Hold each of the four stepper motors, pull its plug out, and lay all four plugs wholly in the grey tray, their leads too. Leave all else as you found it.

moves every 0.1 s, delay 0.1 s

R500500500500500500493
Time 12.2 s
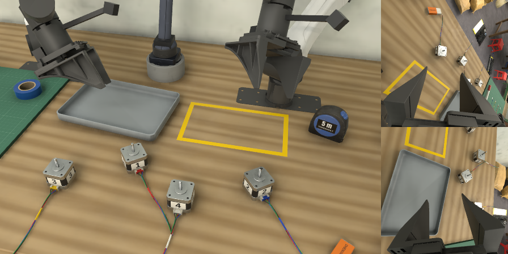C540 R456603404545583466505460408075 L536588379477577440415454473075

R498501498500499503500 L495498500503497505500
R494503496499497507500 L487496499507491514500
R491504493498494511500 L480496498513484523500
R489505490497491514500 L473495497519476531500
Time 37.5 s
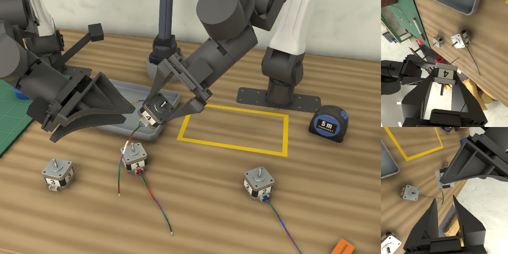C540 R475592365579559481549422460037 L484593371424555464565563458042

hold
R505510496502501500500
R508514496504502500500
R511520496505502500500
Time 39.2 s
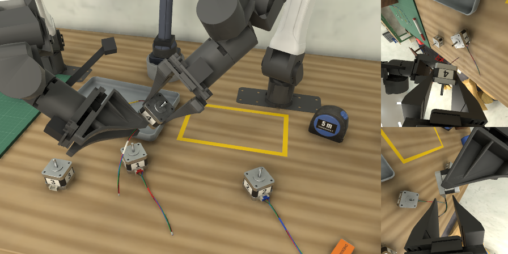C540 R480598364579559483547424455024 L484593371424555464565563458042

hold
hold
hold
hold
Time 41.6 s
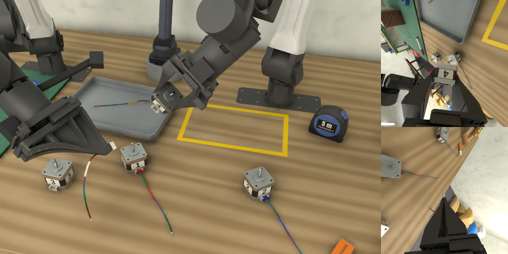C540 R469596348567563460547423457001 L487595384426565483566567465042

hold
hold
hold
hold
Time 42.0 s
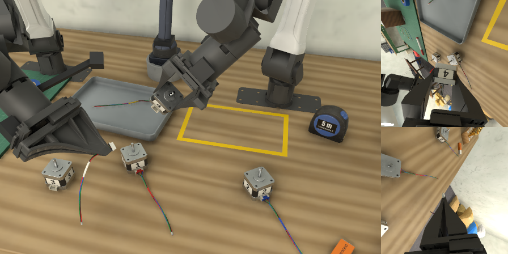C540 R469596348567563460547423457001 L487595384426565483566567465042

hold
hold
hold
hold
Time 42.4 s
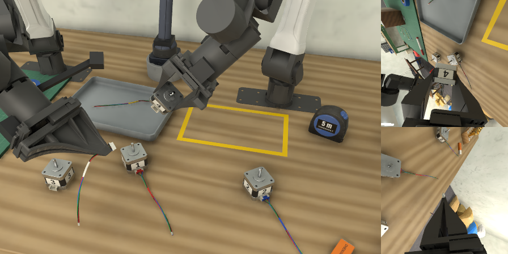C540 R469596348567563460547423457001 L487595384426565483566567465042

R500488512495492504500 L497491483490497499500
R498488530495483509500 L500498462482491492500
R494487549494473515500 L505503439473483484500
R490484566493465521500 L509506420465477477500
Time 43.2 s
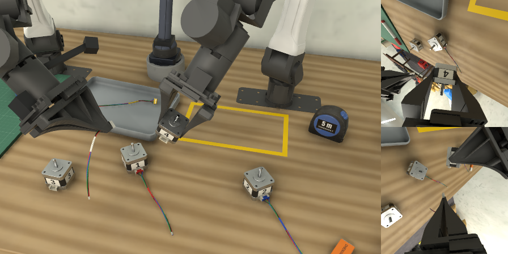C540 R467594363564573475570432480001 L491603368448574456585540466042

R477491588489452532500 L509525432467479480500
R475500588491452532500 L504530447473484485500
R474506586491453532500 L502533463480489490500
R474510583490453532500 L501533478487493494500
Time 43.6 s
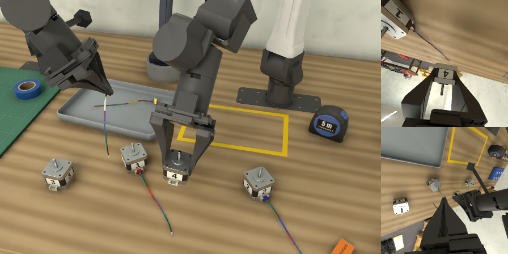C540 R465591384552585490585450517001 L494612352475569432596510475042

R473515581491455532500 L499525486491496497500
R475517576490456531500 L497514489493498500500
R477520568488458528500 L495505489493499501500
R480524559487461524500 L495500490
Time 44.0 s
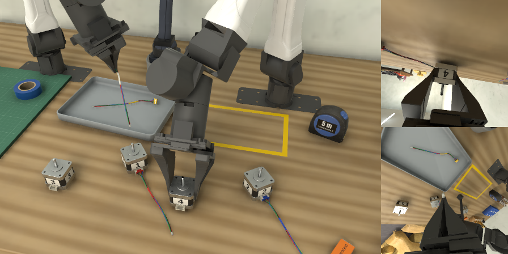C540 R462594405533595499580473554001 L496623350484567428598501480042

R486533546486467519500 L496499492495500501500
R491542533486473513500
R494551521488479508500
R495555512490485504500
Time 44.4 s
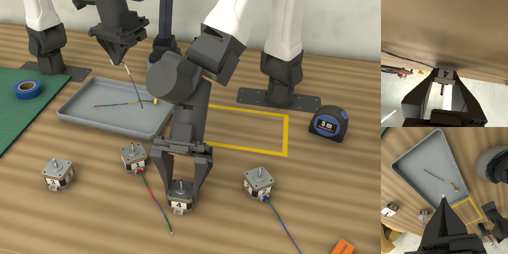C540 R458601423514599500560492580001 L495624349483566426598502480042

R495551506492489502500
R494544504493493500500
R494532500495496499500
R495522498
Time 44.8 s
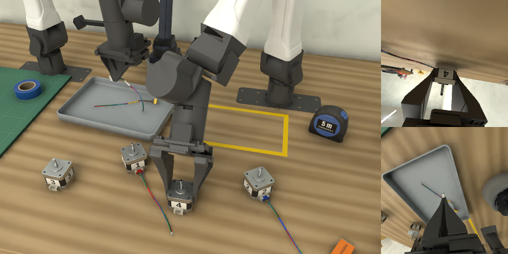C540 R454616428506600498550499586001 L495624348483566426598502479042

R497513497496499498500
R498507496497499498500
hold
hold
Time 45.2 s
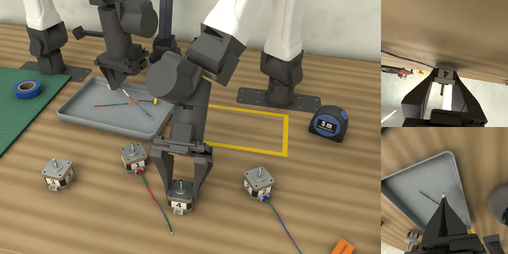C540 R453622429506600497549500587001 L495624348483566426598502479042

hold
hold
R500500500500500500500
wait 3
R500500500500500500540 L498499495497499500526
R500500500500500500540
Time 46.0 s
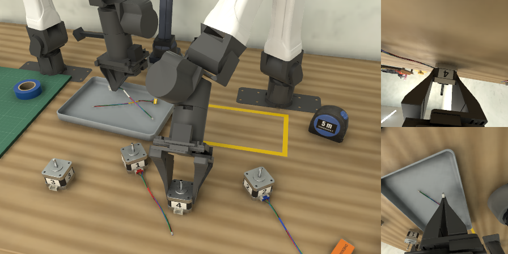C540 R453622429506600496549500587001 L495624348483566426598502479042

R500500500500500500540 L499499495497499500500
R500500500500500500540
R500500500500500500525 L500501498
hold
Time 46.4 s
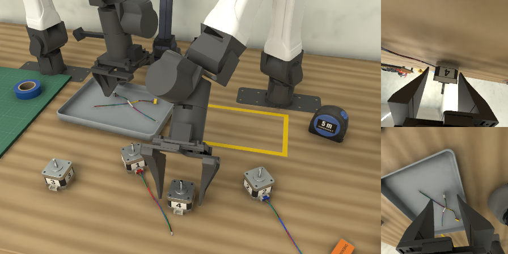C540 R453622429506600497549500587065 L495623348483564425598502480068

R499499499
R499491496498501499500 L503494504501499499500
R499480491496503499500 L505484511504499498500
R502468483494506497500 L505471523509500500500
R506456473491510494500 L503456534515502504500
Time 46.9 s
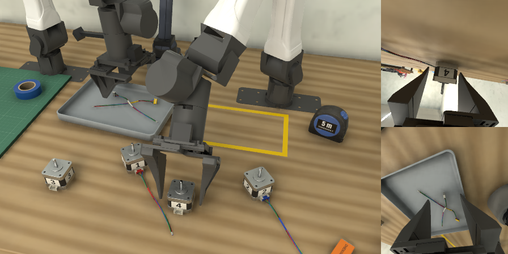C540 R453621429506600497550500587068 L496623348484566426598501480068

R518450455484515486500 L494440539520504512500
R527452439478520480500 L488433542526505521500
R528465430475524477500 L483442541535505526500
R528480423473528475500 L481457540543506530500
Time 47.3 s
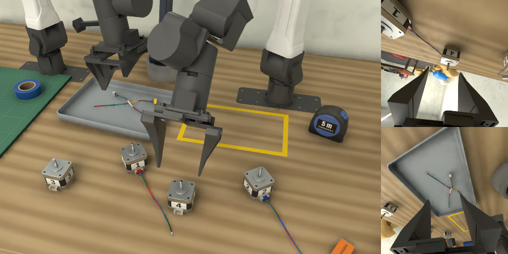C540 R457611419515598485559503581068 L494608354476571433597513478068

R529492418472531474500 L481469535549506532500
R530500414471532473500 L479473532551506535500
R527505417473531474500 L476475529552507536500
R524508422475529477500 L475474526551507537500
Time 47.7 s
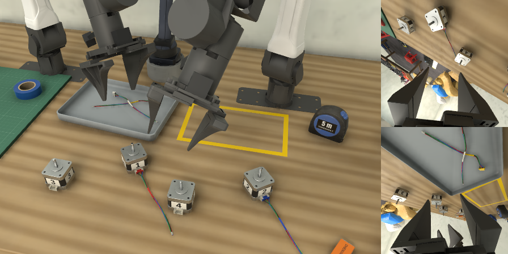C540 R463608401527588461577505564068 L490597358454578458589544485068

R522511430479525480500 L476471523549506537500
R519514439482520484500 L478467518546505537500
R514515451486516488500 L481469514541504533500
R510516463 L484474510534503528500
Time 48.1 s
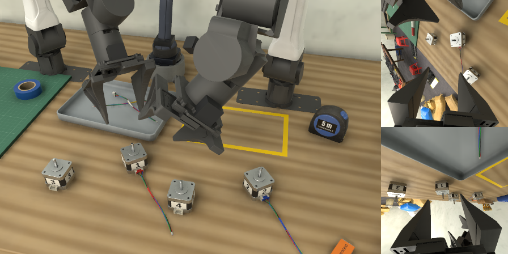C540 R468612385530576442589501546068 L486593361431572489572569504068

R506514474494509495500 L488480506525502521500
R502512484497506497500 L492486502516501514500
R499510491 L494490499
hold
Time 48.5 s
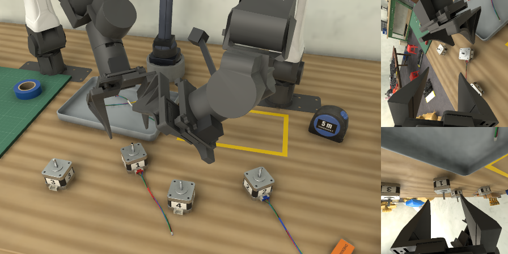C540 R470614378530571436591499541068 L483590363420560505560578519068

hold
hold
R501510493500501499500
R506512487499499497500
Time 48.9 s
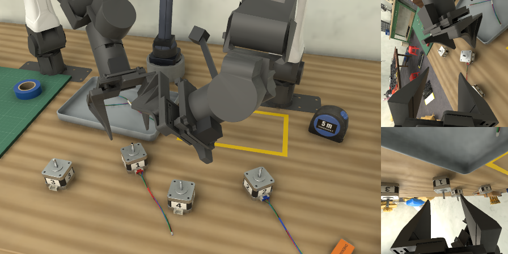C540 R470614378530570435592498540068 L483589364419558506558579521068

R510515478498499496500
R513517471497499495500
R514519470
R513519472
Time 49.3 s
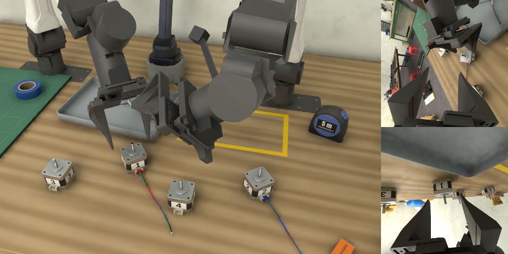C540 R471619374530570435592497540068 L483589364419558507558579521068

R510518479497499497500
R507516486498499498500
R505513492498499499500
R503510496499499500500
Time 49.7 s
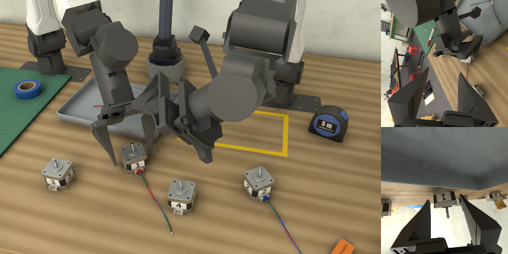C540 R472625371531570435592496540068 L483589364419558507558579521068

hold
hold
hold
hold
R500507500500499501460 L499496495501500502470
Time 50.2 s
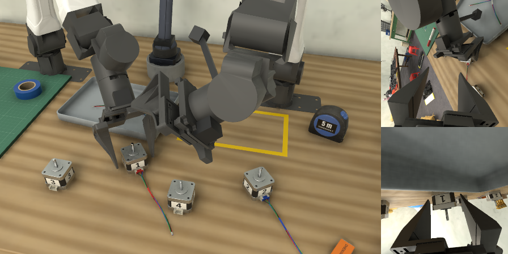C540 R473625370531569435592496540068 L483589364419558507558579521068

R499507500500499501460
R499507500500499501460
R499507500500499501490
R501494498500500498490
R503471496500501493490
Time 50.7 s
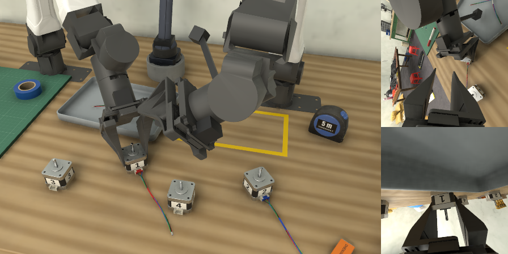C540 R473625370531569435592496540041 L483589363419558506558579521038

R502450497501503488500
R499431501503505482500
R492418506506508473500 L492498497501500501500
R486414509508512464500 L482500497500501500500
R478421514510515458500 L465501499499504499500
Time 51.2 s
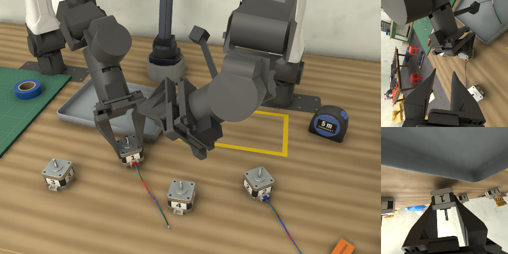C540 R471619372534571438592489537041 L483589363419558506558579521038

R470433518514517454500 L447501503498507500500
R466450523516516456500 L434502506497509500500
R466464525516514461500 L431505507497509500500
R474473520513511469500 L440507505498506500500
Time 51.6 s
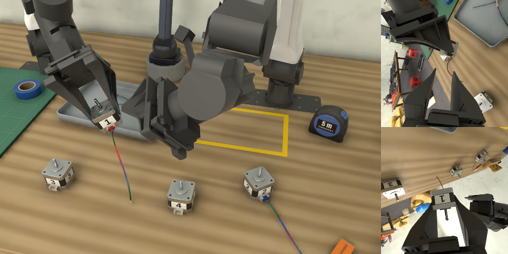C540 R460599373547560435586453518041 L471589366419558513559579516038

R484476514507507478500 L454509501498503500500
R493479508502504485500 L470510499
L483510498500499499500
L491508496
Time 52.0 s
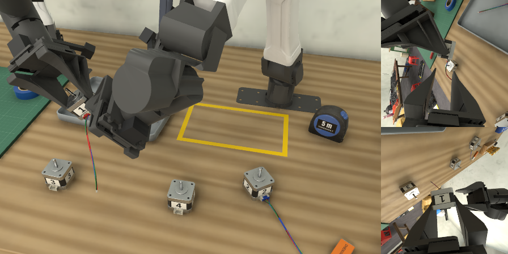C540 R453595376550558436578438506041 L460591369420557517559580512038

R503489502 L494507496
hold
L496507497500499498500
hold
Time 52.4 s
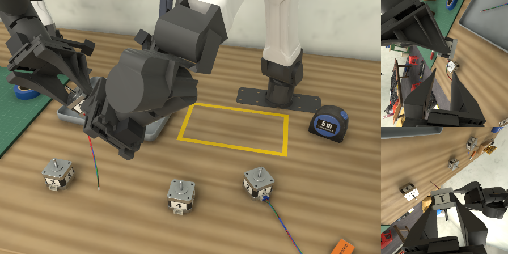C540 R453595377552557436577436505041 L458591369420557517559580512038

L497508497
hold
hold
hold
